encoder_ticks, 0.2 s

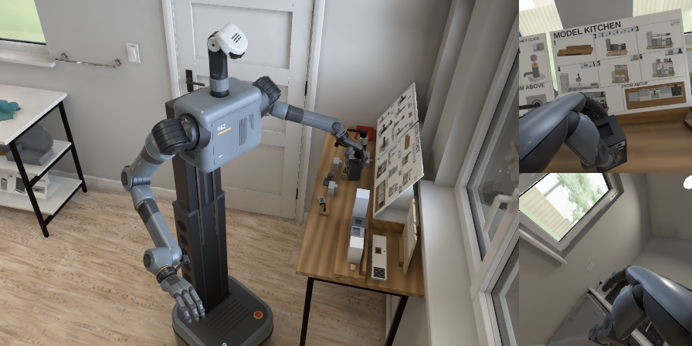R joints -42 13 8 114 -6 8 26, 401 -440 1074, 70 -13 -70, 69 -13 71, 63, tips 17 7 124, 27 86 125, 6 86 125, -16 86 121. L joints -42 36 32 93 79 -36 2, 255 652 989, 35 -30 -89, -69 -73 -2, 47, tips 16 -13 124, 26 -76 125, 6 -76 124, -15 -76 121. Torso joints 905. Base. Camera 1099 -911 2240, -54 58 -61, 72 69 2
1574,2201,2134,3341,1974,2137,2343,63,17,7,124,27,86,125,6,86,125,-16,86,121,1576,2455,2417,3104,2944,1641,2075,47,16,-13,124,26,-76,125,6,-76,124,-15,-76,121,905,0,0,2048

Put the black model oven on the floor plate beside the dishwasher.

1574,2202,2134,3340,1975,2137,2343,63,17,6,124,27,86,125,6,86,125,-16,86,121,1491,2403,2413,3256,2875,1649,2161,32,18,-36,120,25,-64,122,6,-69,123,-15,-73,120,905,0,0,2048
